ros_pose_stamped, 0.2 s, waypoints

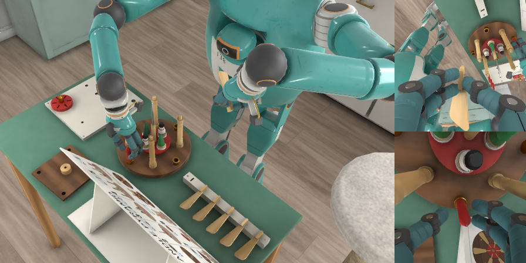R 545 -80 64, -1 10 -99, -6 99 10, 29, tips 0 -24 146, 12 22 147, -12 22 147. L 432 174 337, -29 -41 -86, 81 -59 0, 1, tips 0 10 145, 12 -8 146, -12 -8 146. Base. Camera 1012 501 976, -54 -39 -75, -62 78 4
right_pose: {position: {x: 0.5452, y: -0.0804, z: 0.0642}, orientation: {x: 0.030, y: -0.998, z: -0.052, w: 0.004}}
right_gripper: {position: 0.0287}
right_thumb: {thumb_x: 0.0000, thumb_y: -0.0235, thumb_z: 0.1456}
right_index: {index_x: 0.0115, index_y: 0.0225, index_z: 0.1465}
right_middle: {middle_x: -0.0115, middle_y: 0.0220, middle_z: 0.1469}
left_pose: {position: {x: 0.4318, y: 0.1741, z: 0.3371}, orientation: {x: 0.860, y: 0.439, z: -0.232, w: 0.119}}
left_gripper: {position: 0.0011}
left_thumb: {thumb_x: 0.0000, thumb_y: 0.0099, thumb_z: 0.1453}
left_index: {index_x: 0.0115, index_y: -0.0085, index_z: 0.1465}
left_middle: {middle_x: -0.0115, middle_y: -0.0082, middle_z: 0.1465}
base: {forward: 0.0000, left: 0.0000, turn_left: 0.000}

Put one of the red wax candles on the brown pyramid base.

right_pose: {position: {x: 0.5459, y: -0.0826, z: 0.0882}, orientation: {x: 0.030, y: -0.998, z: -0.048, w: 0.002}}
right_thumb: {thumb_x: 0.0000, thumb_y: -0.0237, thumb_z: 0.1452}
right_index: {index_x: 0.0115, index_y: 0.0230, index_z: 0.1467}
right_middle: {middle_x: -0.0115, middle_y: 0.0217, middle_z: 0.1470}
left_pose: {position: {x: 0.4319, y: 0.1740, z: 0.3373}, orientation: {x: 0.860, y: 0.439, z: -0.232, w: 0.119}}
left_gripper: {position: 0.0000}
left_thumb: {thumb_x: 0.0000, thumb_y: 0.0009, thumb_z: 0.1411}
left_index: {index_x: 0.0115, index_y: -0.0007, index_z: 0.1434}
left_middle: {middle_x: -0.0115, middle_y: 0.0011, middle_z: 0.1424}
base: {forward: -0.0008, left: -0.0003, turn_left: 0.000}
